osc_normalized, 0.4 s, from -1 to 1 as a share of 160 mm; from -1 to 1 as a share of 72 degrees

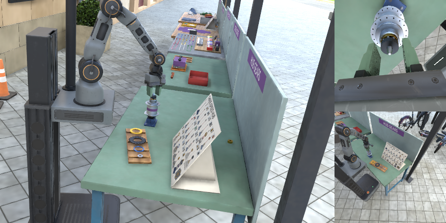R 384 56 1025, 0 -1 -100, -88 -48 1, 41. Base. Camera 227 -1645 1617, 13 92 -37, 99 -9 11

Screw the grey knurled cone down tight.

[0.003, 0.002, -0.029, 0.005, -0.001, 0.000, 0.12, 0.000, 0.000, 0.000]
